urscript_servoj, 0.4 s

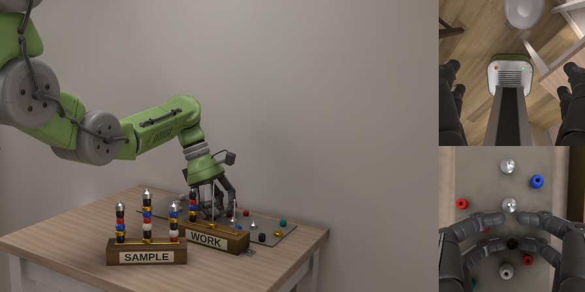R joints 40 6 40 50 116 117 -43, 376 -582 833, -27 -33 -90, -78 62 1, 12, tips 18 -14 131, 18 13 131, -18 14 131, -18 -14 131. L joints -29 -13 88 38 119 149 -122, 459 -10 987, 0 0 -100, 0 -100 0, 126, tips 18 74 147, 18 -74 147, -18 -74 147, -18 74 147. Torso joints 740. Base. Camera -658 -377 1253, 96 -18 -23, -18 -98 3
servoj([0.6930, 0.1029, 0.6951, 0.8742, 2.0183, 2.0370, -0.7442]) # right
rq_move(232) # right
set_thumb([0.018, -0.014, 0.131]) # right
set_index([0.018, 0.013, 0.131]) # right
set_middle([-0.018, 0.014, 0.131]) # right
set_ring([-0.018, -0.014, 0.131]) # right
servoj([-0.5002, -0.2193, 1.5304, 0.6613, 2.0809, 2.5957, -2.1310]) # left
rq_move(0) # left
set_thumb([0.018, 0.074, 0.147]) # left
set_index([0.018, -0.074, 0.147]) # left
set_middle([-0.018, -0.074, 0.147]) # left
set_ring([-0.018, 0.074, 0.147]) # left
set_torso([0.740])
set_base([0.000, 0.000, 0.0000])

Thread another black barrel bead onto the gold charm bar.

rq_move(255) # right
set_thumb([0.018, -0.008, 0.130]) # right
set_index([0.018, 0.005, 0.131]) # right
set_middle([-0.018, 0.014, 0.130]) # right
set_ring([-0.018, -0.015, 0.131]) # right
set_base([0.000, 0.000, -0.0001])
